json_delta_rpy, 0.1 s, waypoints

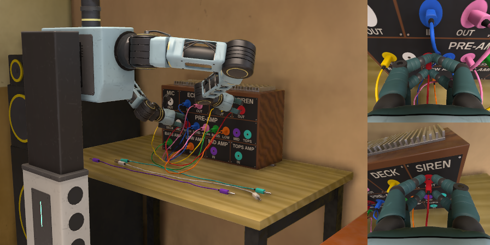R 563 -215 248, 95 6 -32, 1 -98 -17, 10, tips 19 -14 131, 19 13 131, -19 15 131, -19 -15 131. L 565 71 156, 95 0 -32, 0 -100 0, 0, tips 19 10 127, 19 1 124, -19 -7 127, -19 7 127. Base. Camera -915 -1268 511, 73 66 -18, 67 -75 0

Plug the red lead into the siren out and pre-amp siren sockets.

{"right": {"position": {"x": -1.3, "y": -1.1, "z": -0.2}, "rotation": {"roll": 0.0, "pitch": -0.1, "yaw": 0.0}, "grip": 0.05, "thumb": {"thumb_x": 0.0, "thumb_y": 3.0, "thumb_z": 0.0}, "index": {"index_x": 0.0, "index_y": -3.8, "index_z": 0.0}, "middle": {"middle_x": 0.0, "middle_y": -3.0, "middle_z": -0.3}, "ring": {"ring_x": 0.0, "ring_y": 4.1, "ring_z": -0.3}}, "left": {"position": {"x": -4.6, "y": -0.1, "z": 0.1}, "rotation": {"roll": 0.0, "pitch": 0.0, "yaw": -0.1}, "thumb": {"thumb_x": 0.0, "thumb_y": -19.8, "thumb_z": -11.5}, "index": {"index_x": 0.0, "index_y": 25.3, "index_z": -18.7}, "middle": {"middle_x": 0.0, "middle_y": 33.4, "middle_z": -24.8}, "ring": {"ring_x": 0.0, "ring_y": -32.5, "ring_z": -23.9}}, "base": {"forward": 0.8, "left": 0.0, "turn_left": 0.0}}
